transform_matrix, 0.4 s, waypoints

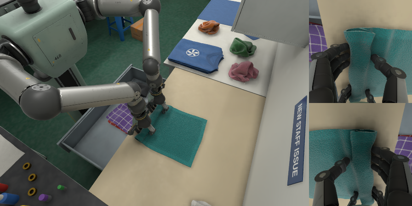R 567 -54 802, 7 2 -100, -100 1 -7, 48, tips 0 -34 145, 23 32 147, 0 32 147, -23 32 147. L 564 94 801, 7 -2 -100, 100 0 7, 48, tips 0 33 145, 23 -34 146, 0 -32 146, -23 -33 146. Base. Camera 832 -357 1592, -32 49 -81, 87 49 -4
right matrix: -0.008 -0.998 0.069 0.567 -1.000 0.010 0.022 -0.054 -0.023 -0.069 -0.997 0.802; gripper: 0.048; thumb: 0.000 -0.034 0.145; index: 0.023 0.032 0.147; middle: 0.000 0.032 0.147; ring: -0.023 0.032 0.147
left matrix: 0.001 0.998 0.069 0.564 1.000 0.000 -0.016 0.094 -0.016 0.069 -0.997 0.801; gripper: 0.048; thumb: 0.000 0.033 0.145; index: 0.023 -0.034 0.146; middle: 0.000 -0.032 0.146; ring: -0.023 -0.033 0.146
base: 0.000 0.000 0.000

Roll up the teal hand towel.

right matrix: -0.003 -1.000 0.023 0.569 -1.000 0.003 0.022 -0.054 -0.023 -0.023 -0.999 0.802; gripper: 0.039; thumb: 0.000 -0.029 0.145; index: 0.023 0.029 0.147; middle: 0.000 0.028 0.147; ring: -0.023 0.029 0.147
left matrix: 0.001 1.000 0.023 0.561 1.000 0.000 -0.016 0.094 -0.016 0.023 -1.000 0.802; gripper: 0.045; thumb: 0.000 0.031 0.144; index: 0.023 -0.033 0.146; middle: 0.000 -0.031 0.146; ring: -0.023 -0.032 0.146
